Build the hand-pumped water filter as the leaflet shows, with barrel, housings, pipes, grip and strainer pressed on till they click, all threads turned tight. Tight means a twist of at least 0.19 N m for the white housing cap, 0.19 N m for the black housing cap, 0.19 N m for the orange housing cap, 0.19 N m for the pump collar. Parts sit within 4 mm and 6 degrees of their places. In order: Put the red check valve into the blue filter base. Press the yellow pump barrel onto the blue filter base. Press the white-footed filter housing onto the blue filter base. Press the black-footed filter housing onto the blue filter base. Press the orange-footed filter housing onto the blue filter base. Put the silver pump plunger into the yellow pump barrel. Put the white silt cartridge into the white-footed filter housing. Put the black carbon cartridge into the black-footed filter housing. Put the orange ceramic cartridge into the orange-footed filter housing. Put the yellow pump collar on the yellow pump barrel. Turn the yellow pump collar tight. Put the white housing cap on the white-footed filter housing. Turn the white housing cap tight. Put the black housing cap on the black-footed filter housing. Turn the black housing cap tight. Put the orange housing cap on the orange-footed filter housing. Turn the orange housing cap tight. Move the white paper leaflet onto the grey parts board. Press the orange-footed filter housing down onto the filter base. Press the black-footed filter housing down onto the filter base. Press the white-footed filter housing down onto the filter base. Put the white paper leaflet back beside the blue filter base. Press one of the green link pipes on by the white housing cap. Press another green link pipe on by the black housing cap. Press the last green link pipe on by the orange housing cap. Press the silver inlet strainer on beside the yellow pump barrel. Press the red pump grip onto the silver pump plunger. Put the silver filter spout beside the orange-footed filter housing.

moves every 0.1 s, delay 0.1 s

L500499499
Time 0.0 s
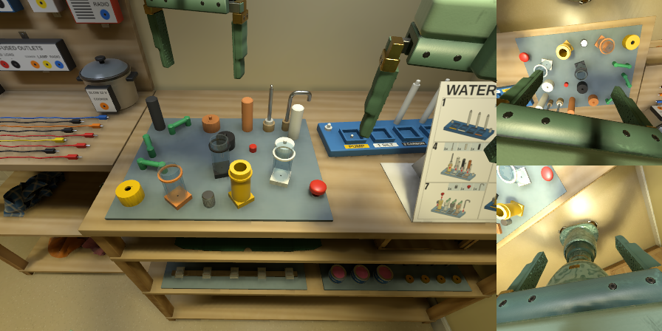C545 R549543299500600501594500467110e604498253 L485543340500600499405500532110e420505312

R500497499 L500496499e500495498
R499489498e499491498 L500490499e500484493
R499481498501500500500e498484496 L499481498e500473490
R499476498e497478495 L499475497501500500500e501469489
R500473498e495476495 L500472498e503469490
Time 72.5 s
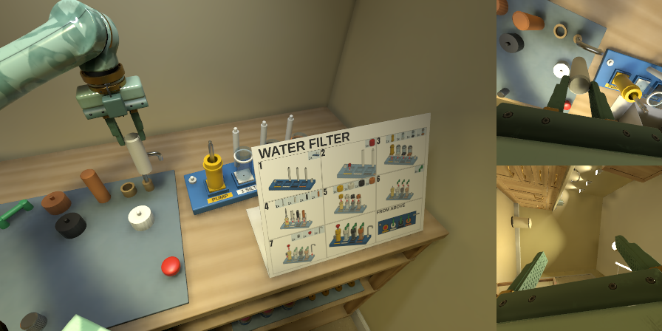C545 R529671153423472442544412484110e579617199 L438585354501600499591499542033e389551303

L530473525e532484528
L542491532501502500500e542492531
L549500530
L553502525501502500500
L556502517501502500500
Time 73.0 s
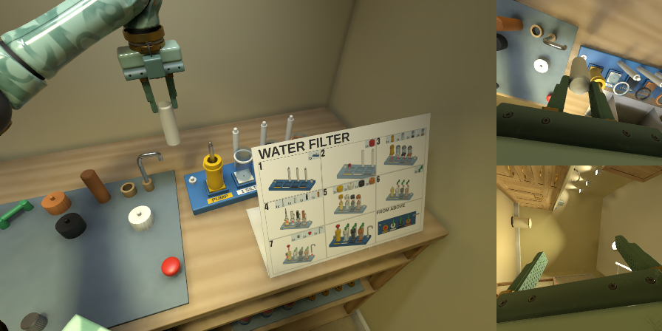C545 R529672153423472442544412484110e579617199 L462576369501600498592500539033e414544321

L559502509502502500500
L558503501502502500500
L555503494501502499500
L546502491
L536502490
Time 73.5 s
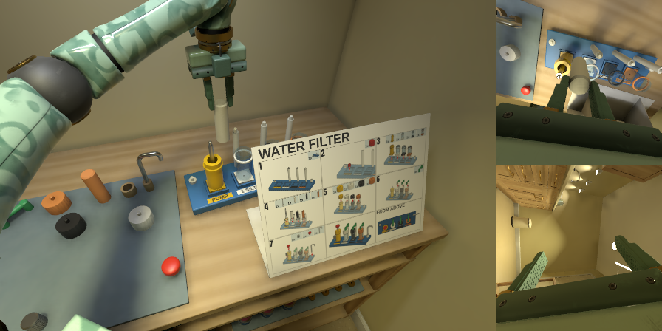C545 R529672153423472442544412484110e578617199 L489577370500600499593500536033e433543326

L526501491501501500500
L518500493
L509500496
hold
L500500500
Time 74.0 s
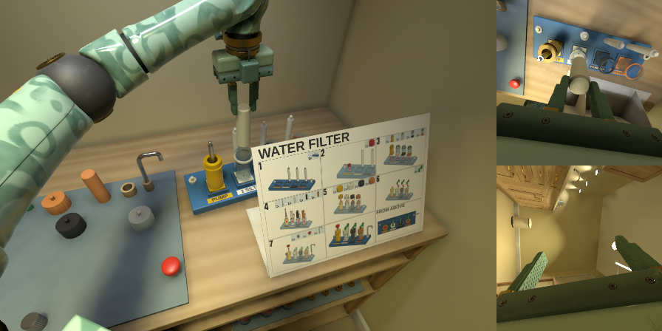C545 R529672153423472442544412484110e578617199 L500578367500600500594500535033e442543327

hold
L500501499
L500507499499500499500
L499514499
L499514499499500499500
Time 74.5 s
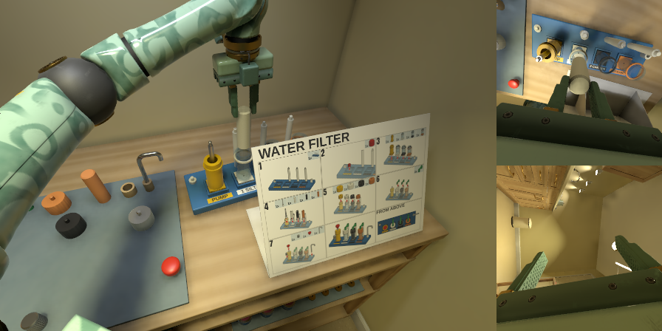C545 R529672153423472442544412484110e578617199 L500580367501600499594499535033e442544327

L500510499
L500507500
L500508499e500510499
L500514499
L501521499
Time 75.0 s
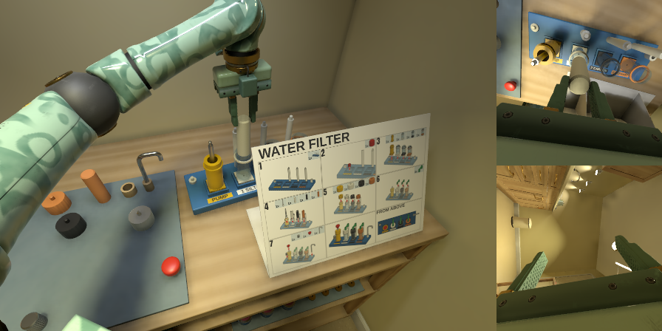C545 R529672153423472442544412484110e579617199 L500587366502600499594499535033e441551327

L501522499
L501522499
L501523499
L501523499
L501523499
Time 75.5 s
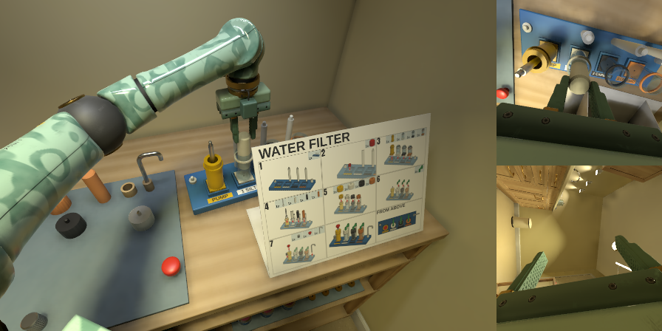C545 R529672153423472442544412484110e579617199 L500600366501600499594499535033e441559325

L501522498
L501516498
L501510499
L500505500
hold
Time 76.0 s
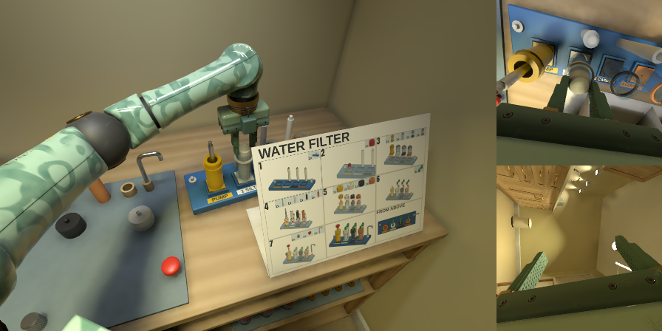C545 R529672153423472442544412484110e579617199 L500607366502600499594498535033e441564324

hold
L500500500
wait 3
L500500500500500500511
hold
hold
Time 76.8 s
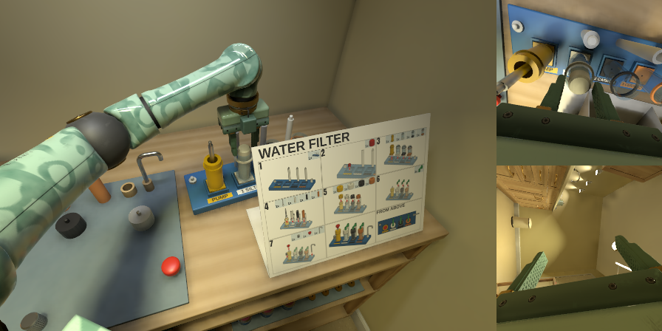C545 R529672153423472442544412484110e579617199 L500607366502600499594499535044e441563324

hold
L500497499
L500492499
L498483500
L494471502501498500500
L484463505501494500500
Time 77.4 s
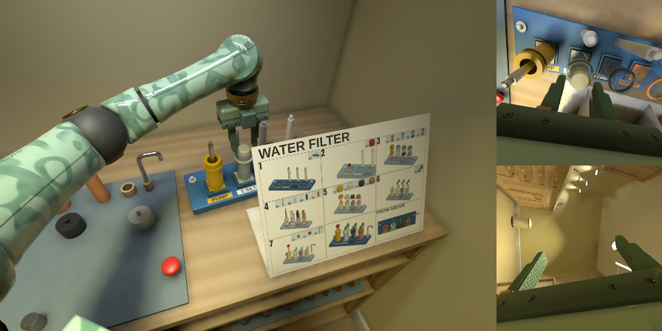C545 R529672153423472442544412484110e579617199 L500602366502600499594498535044e441561324

L468461510502489501500
L454468515502484502509
L445486516503480502500
L439500515503478503500
L437507512503478503500
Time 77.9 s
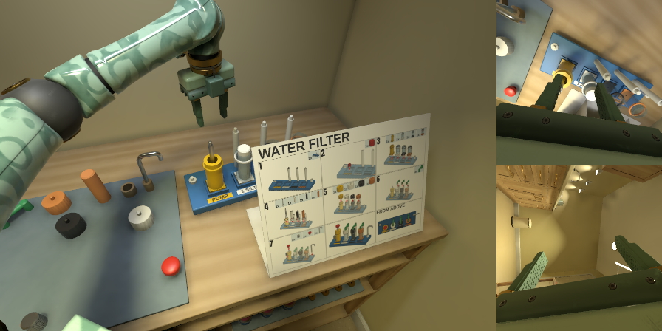C545 R529672153423472442544412484110e579617199 L474588374498600504577499563053e423550324

L437507510503478503500
L437507508502477504500
L437507504502477504500
L436507502502477504500
L437507499502477505500
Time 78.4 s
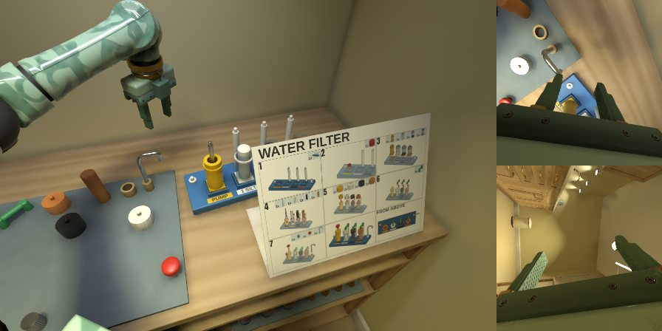C545 R529672153423472442544412484110e579617199 L442592378490599506547499588053e407550317

L436507495501476505500
L437507492501476505500
L437507489501476505500
L439507486500476505500
L439507483499476505500
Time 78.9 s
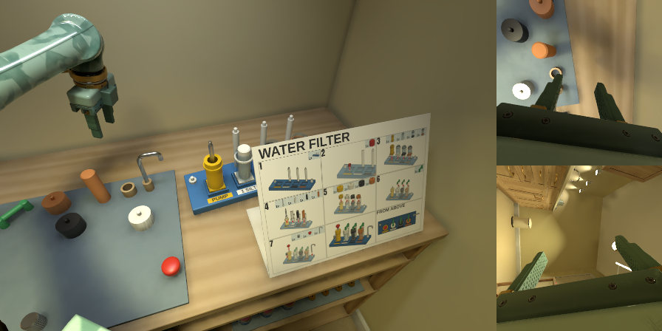C545 R529672153423472442544412484110e579617199 L407596374479598501502500600053e393549307

L440507480499477505500
L441506477499477505500
L442506474499477504500
L444507471498477504500
L445507469497477504500
